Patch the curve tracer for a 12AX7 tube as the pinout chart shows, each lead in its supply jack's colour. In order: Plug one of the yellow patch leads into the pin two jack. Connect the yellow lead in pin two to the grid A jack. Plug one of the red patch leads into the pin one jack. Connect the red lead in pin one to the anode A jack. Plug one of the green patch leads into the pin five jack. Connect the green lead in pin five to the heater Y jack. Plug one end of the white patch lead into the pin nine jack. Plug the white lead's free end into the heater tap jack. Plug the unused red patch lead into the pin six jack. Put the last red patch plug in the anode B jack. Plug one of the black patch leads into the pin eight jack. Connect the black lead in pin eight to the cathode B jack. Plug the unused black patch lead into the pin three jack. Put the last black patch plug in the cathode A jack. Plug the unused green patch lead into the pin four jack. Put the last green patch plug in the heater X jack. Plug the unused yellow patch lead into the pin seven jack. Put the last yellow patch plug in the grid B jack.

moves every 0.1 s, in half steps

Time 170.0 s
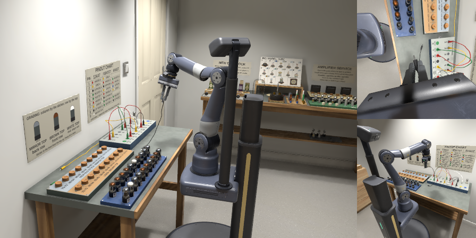C518 R484615716474596493404474505010e556572660

R541460597513500506500
R540460601513500506500
R530466598517498505500
R499486575526492504500
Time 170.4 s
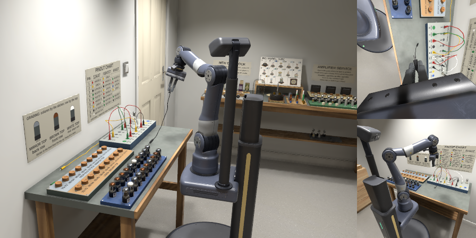C518 R492607736469595502405469501010e548570663

R466506548532488504500
R442522526535486503500
R431530512537486503500
R429532505537486503500
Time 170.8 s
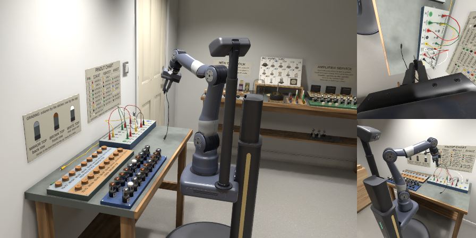C518 R481611743466591523406469484010e550571663

R430532503535486503500
R427534504535484501500
R427534504537484501500
R426536502537484503500
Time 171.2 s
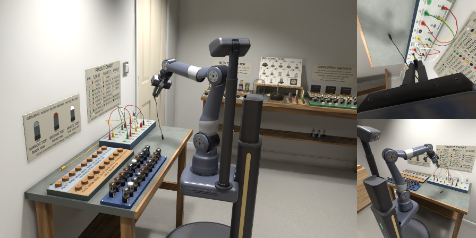C518 R467619744463582543409476467010e553571665

R422540503535484503500
R415550503533486502500
R410560499529486503500
R411566497524488503500
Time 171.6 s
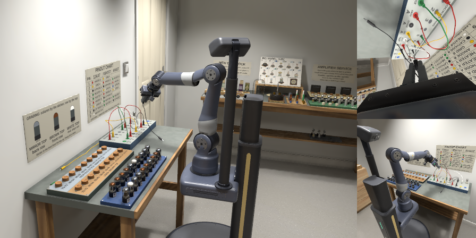C518 R449629745457570557413485453010e546570671

R413570496520490502500
R417572497516492501500
R419574498515492500500
R419574498512494502500
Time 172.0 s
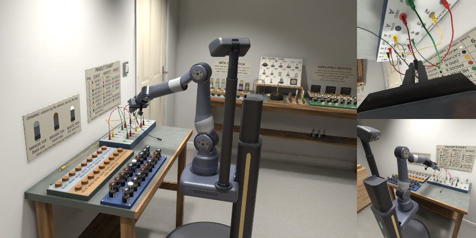C518 R431645745453561564416491446010e528571679

R422572496512494502500
R423574497515494500500
R429572499512494502500
R448570505508496502500
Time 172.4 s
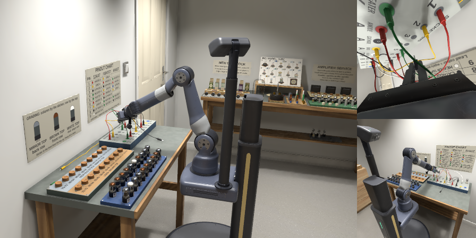C518 R414661744450554567418496442010e507578685

R471566512504498501500
R483552514502498501500
R493538510
R498520506
